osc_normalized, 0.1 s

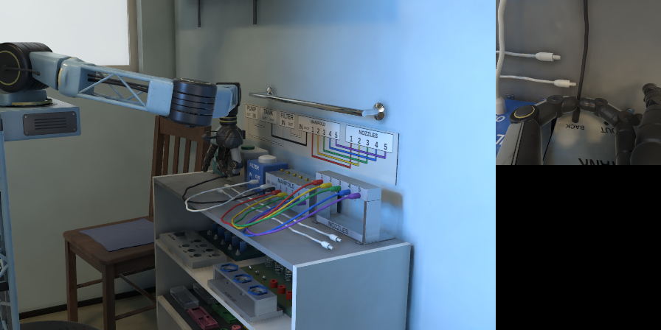R 700 -18 41, 0 0 -100, -1 100 0, 0, tips 0 -13 160, 30 115 165, 0 9 161, -30 115 165. Camera -270 -1702 491, 52 83 -21, 85 -53 0

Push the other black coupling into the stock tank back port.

[0.000, 0.000, 0.000, 0.000, 0.000, 0.000, 0.98, 0.000, -0.035, 0.006, 0.000, 0.025, -0.022, 0.000, 0.044, 0.012, 0.000, 0.027, -0.018]
